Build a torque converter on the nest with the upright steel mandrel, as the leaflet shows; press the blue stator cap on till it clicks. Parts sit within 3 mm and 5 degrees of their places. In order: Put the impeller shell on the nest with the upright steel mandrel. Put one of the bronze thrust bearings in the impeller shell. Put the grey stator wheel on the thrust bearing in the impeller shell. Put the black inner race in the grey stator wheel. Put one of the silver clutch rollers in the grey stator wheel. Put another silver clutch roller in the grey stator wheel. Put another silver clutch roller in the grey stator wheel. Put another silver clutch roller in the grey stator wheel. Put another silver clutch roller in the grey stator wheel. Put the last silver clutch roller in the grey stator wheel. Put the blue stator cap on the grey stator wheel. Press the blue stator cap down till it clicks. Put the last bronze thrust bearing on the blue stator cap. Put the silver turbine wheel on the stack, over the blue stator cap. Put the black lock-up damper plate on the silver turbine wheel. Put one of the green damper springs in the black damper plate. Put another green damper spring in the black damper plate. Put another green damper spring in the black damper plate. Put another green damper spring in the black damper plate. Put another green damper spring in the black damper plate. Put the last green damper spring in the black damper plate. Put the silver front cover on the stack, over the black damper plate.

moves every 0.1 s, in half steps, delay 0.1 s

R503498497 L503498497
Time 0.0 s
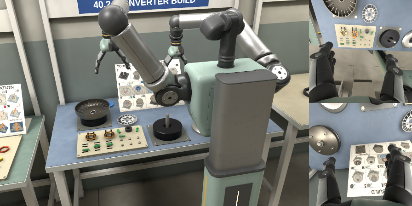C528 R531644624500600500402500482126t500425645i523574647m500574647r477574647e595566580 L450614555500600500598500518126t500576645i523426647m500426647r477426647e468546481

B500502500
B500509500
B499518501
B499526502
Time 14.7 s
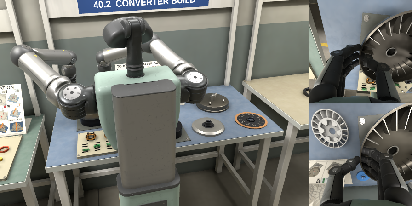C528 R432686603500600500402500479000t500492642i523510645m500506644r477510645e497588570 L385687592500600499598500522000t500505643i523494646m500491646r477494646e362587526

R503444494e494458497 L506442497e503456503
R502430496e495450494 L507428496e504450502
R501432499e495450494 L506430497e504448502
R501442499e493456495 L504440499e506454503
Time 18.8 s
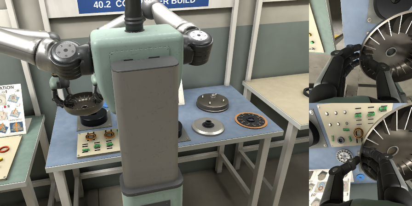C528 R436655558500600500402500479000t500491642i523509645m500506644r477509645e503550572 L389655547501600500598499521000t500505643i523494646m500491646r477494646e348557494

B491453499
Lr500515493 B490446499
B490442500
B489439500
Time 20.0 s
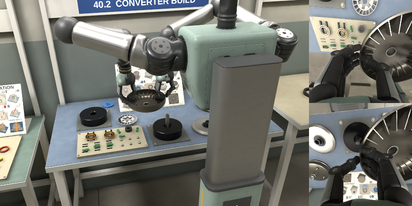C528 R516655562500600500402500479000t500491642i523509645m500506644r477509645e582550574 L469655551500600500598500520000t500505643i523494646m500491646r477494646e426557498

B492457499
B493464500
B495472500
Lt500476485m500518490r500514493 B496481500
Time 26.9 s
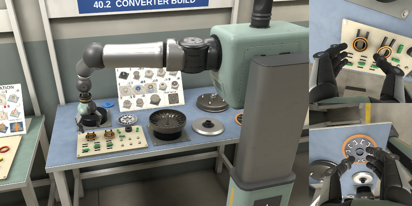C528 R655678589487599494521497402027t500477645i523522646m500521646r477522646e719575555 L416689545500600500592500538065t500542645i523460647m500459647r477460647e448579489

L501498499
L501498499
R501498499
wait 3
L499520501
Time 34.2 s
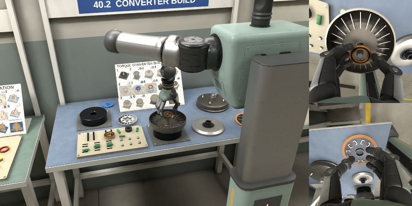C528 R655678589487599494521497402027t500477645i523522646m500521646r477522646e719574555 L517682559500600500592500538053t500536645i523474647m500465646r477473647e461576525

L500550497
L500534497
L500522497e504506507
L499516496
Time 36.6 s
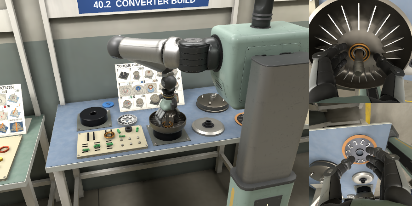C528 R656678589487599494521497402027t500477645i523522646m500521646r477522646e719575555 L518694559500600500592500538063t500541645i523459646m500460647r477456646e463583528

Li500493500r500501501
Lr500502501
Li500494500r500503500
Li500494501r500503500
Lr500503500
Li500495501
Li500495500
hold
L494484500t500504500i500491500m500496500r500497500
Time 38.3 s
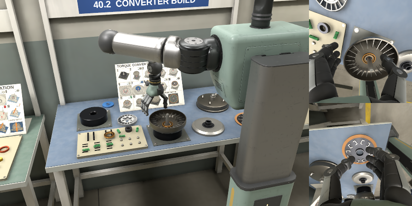C528 R655678589487599494521497402027t500477645i523522646m500521646r477522646e719575555 L498678569500600500589500545107t500563645i523437647m500438647r477438647e457574518

L406504551501494501500t500507500i500492500e501500501
L409512548501492501500t500506500m500496500r500495500
L409518551501492501500
L410532547500494500500
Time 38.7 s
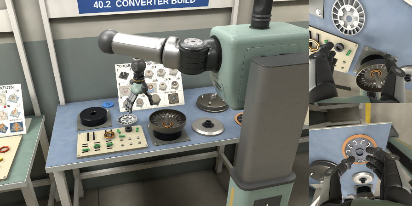C528 R655678589487599495521497402027t500477645i523522646m500521646r477522646e719575555 L475681582500600500586500550126t500573645i523428646m500428647r477428646e457574519

L417542543500494500500
L433542537501494501500
L452534525
L474520513
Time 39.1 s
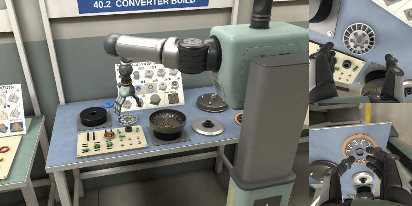C528 R655678589487599494521497402027t500477645i523522646m500521646r477522646e719575555 L461689590501600500585500553126t500574645i523428647m500428647r477428647e460579525

L491508502
hold
hold
hold
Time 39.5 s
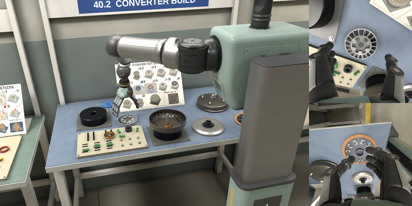C528 R655678589487599494521497402027t500477645i523522646m500521646r477522646e719575555 L459691591500600500585500553126t500574645i523428647m500428647r477428647e462581527

hold
hold
hold
L500498497
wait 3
L500524497499498501500
L501550499
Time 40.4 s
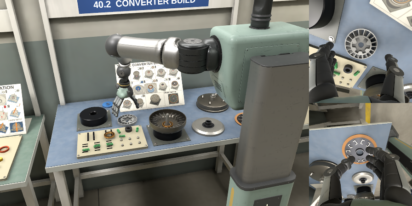C528 R655678589487599494521497402027t500477645i523522646m500521646r477522646e719575555 L459691591500600500585500553126t500574645i523428647m500428647r477428647e462581527

L501558499500500503500
L503552500
L501540499
L500524497
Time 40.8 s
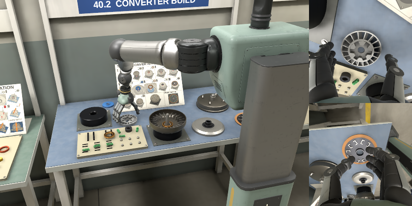C528 R655678589487599494521497402027t500477645i523522646m500521646r477522646e719575555 L459703592499600500584501554126t500574645i523428647m500428647r477428647e465587531

L500510497
L500502497
hold
hold
Lt500499500i500502500m500501500r500502500
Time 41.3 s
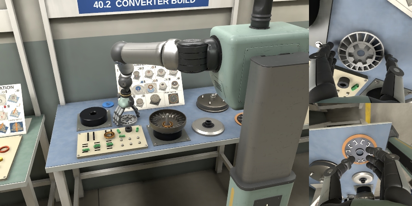C528 R655678589487599494521497402027t500477645i523522646m500521646r477522646e719575555 L459706592499600500584501554126t500574645i523428647m500428647r477428647e466590531

Lt500496500i500505500m500505500r500505500
Li500505500
Lt500496500i500505500m500504500r500504500
Lt500497500i500505500m500504500r500504500
Lt500497500i500505500m500504500r500504500
Lt500497500i500504500m500504500r500504500
Li500504500m500499500r500504500
Lt500502500i500504500r500504500
Li500504500r500504500
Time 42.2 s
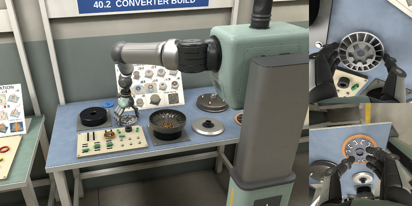C528 R655678589487599494521497402027t500477645i523522646m500521646r477522646e719575555 L459706592499600500584501554114t500567645i523440647m500435647r477439647e466590531

Li500499500r500504500
Lr500504500
Lt500496500i500501500r500499500
Lt500483502i500509501m500507501r500506501
Lt500469502i500516501m500514502r500514501
Lt500461501i500521501m500519503r500522501
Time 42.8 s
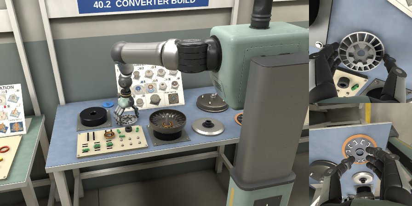C528 R655678589487599494521497402027t500477645i523522646m500521646r477522646e719575555 L459706592499600500584501554110t500565646i523441647m500437647r477441647e466590531

L500494497i500522501r500523501
L502474496t500462499i500523500m500520502r500524500
L504450496500502500500
L517432489500504500500m500519502
L533422480499508499500
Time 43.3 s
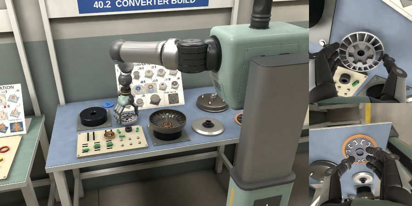C528 R655678589487599494521497402027t500477645i523522646m500521646r477522646e719575555 L459701591498600500585501553109t500565645i523442647m500438647r477442647e464586530

L542414475500510500500e480446472
L548412472500510500500
L555420468499512499500
L562432464499512499500
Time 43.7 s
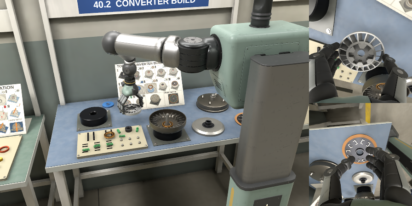C528 R655678589487599494521497402027t500477645i523522646m500521646r477522646e719575555 L469682586498600500588501547109t500565645i523443647m500438647r477443647e458573521

L573448458499512499500
L578466452499512499500
L586482448499512499500
L589492449500512500500
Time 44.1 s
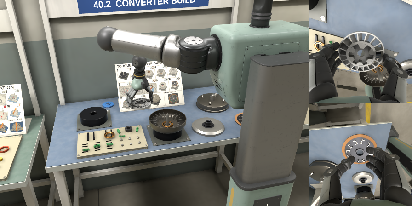C528 R655678589487599494521497402027t500477645i523522646m500521646r477522646e719575555 L483673578499600500592501539109t500565645i523443647m500438647r477443647e456570517

L587498450500512500500e507496513
L588498451499512499500e513494523
L584496453499510499500
L578498452499510499500
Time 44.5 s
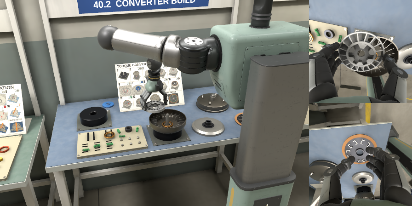C528 R655678589487599494521497402027t500477645i523522646m500521646r477522646e719575555 L502672567498600500595501531109t500565645i523443647m500438647r477443647e457570519

L564498460500508500500
L547498471500506500500
L528498483
hold
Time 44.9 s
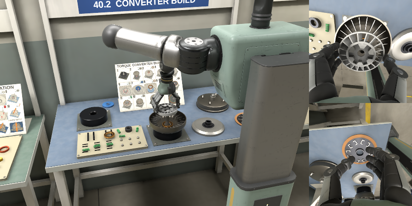C528 R655678589487599494521497402027t500477645i523522646m500521646r477522646e719575555 L516672559498600500597502525109t500565645i523443647m500438647r477443647e460570525

hold
hold
hold
hold
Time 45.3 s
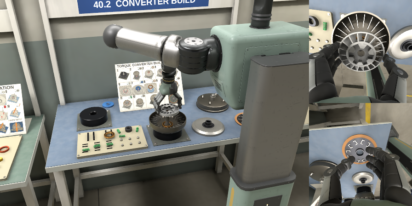C528 R655678589487599494521497402027t500477645i523522646m500521646r477522646e719575555 L517672559498600500597502525109t500565645i523443647m500438647r477443647e461570525

hold
hold
L497520497
L496544498
L497556497
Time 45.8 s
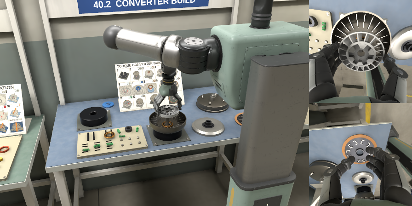C528 R655678589487599494521497402027t500477645i523522646m500521646r477522646e719575555 L517675558498600500597502525109t500565645i523443647m500438647r477443647e461571525

L500552497
L502542496
L502528496
L502516496e501506504
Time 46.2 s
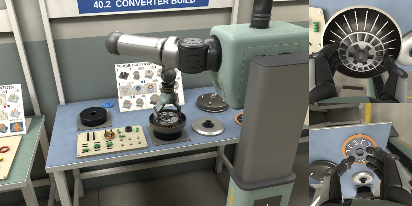C528 R655678589487599494521497402027t500477645i523522646m500521646r477522646e719575555 L516686559498600500597502525109t500565645i523442646m500438647r477443647e462579527

L500514497t500461500i500522501m500517502r500522501e505504506
hold
hold
hold
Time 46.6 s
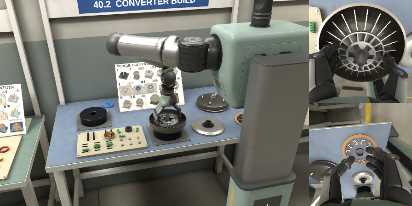C528 R655678589487599494521497402027t500477645i523522646m500521646r477522646e719574555 L516688559499600500597501525109t500565645i523442647m500438647r477443647e462579528

hold
L502502496t500480502i500511501m500509501r500511501
Lt500501500i500501500m500501500r500501500
Li500499500m500499500r500499500
L500500497
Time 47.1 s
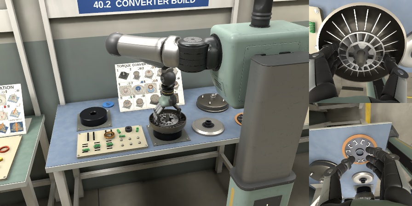C528 R655678589487599494521497402027t500477645i523522646m500521646r477522646e719574555 L516688559499600500597501525112t500567644i523441646m500437647r477441647e462579527

Lt500500501i500499500m500499500r500499500
Lt500501500
Lt500505500i500495500m500495500r500495500
Lt500507499i500490500m500492500r500490500
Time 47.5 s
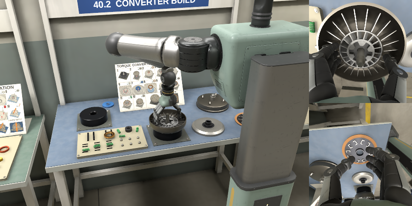C528 R655678589487599494521497402027t500477645i523522646m500521646r477522646e719574555 L517688559499600500597501525116t500568645i523439646m500435647r477440647e462579527

Lt500507500m500492500
Lt500504500m500496500r500494500
Li500498500
Lt500499500m500502500
L500484497
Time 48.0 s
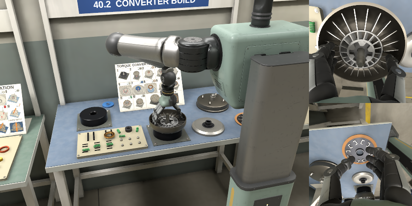C528 R655678589487599494521497402027t500477645i523522646m500521646r477522646e719574555 L516688559499600500597501525126t500575644i523430646m500427647r477430647e462579528

L501458499t500498500m500502499
L500444500
L499448499t500498501m500501500
L500464497
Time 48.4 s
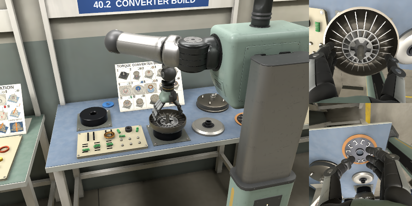C528 R655678589487599494521497402027t500477645i523522646m500521646r477522646e719574555 L517681559499600500597501525125t500573644i523430646m500430646r477430647e461575526

L500482497
hold
hold
hold
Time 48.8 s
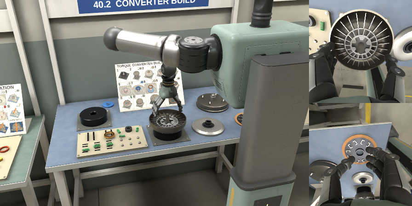C528 R655678589487599494521497402027t500477645i523522646m500521646r477522646e719574555 L517677558498600500597501525123t500572645i523430646m500430647r477430647e461573525

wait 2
Lt500501500i500495499m500499500r500495498
Lt500502500i500484494m500498500r500488495
Lt500503500i500479491m500497500r500477489
Lt500503500i500479489m500497500r500475487
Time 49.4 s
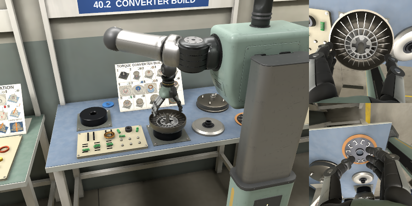C528 R655678589487599494521497402027t500477645i523522646m500521646r477522646e719574555 L517677558498600500597501525126t500573645i523424645m500429647r477425645e461573526

Li500485490r500480488
Li500489491r500489492
Li500493494
Li500495496
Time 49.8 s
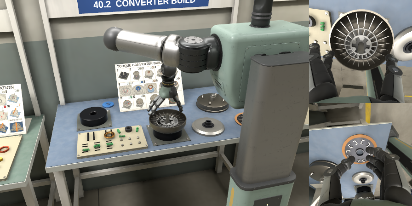C528 R655678589487599494521497402027t500477645i523522646m500521646r477522646e719574555 L517677558498600500597501525126t500576645i523401632m500426647r477399630e461573526

L494500500500498500500t500498500m500502500
L469500501500496500500t500495500m500505500
L438502503499492501500t500492500m500508500
L415504502500490503500t500490500m500510500
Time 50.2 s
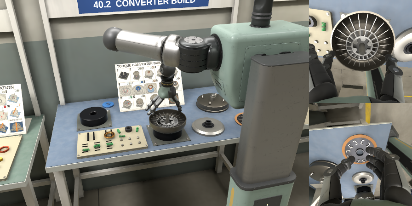C528 R655678589487599494521497402027t500477645i523522646m500521646r477522646e719574555 L512677559498600500596502527124t500572646i523397629m500430647r477398630e458573521

L401504504500490503500t500490499m500510499e475494449
L399508506498490504500t500492499m500510499
L402512506498488504500t500493500m500510500
L404522504498488504500t500494500m500511500
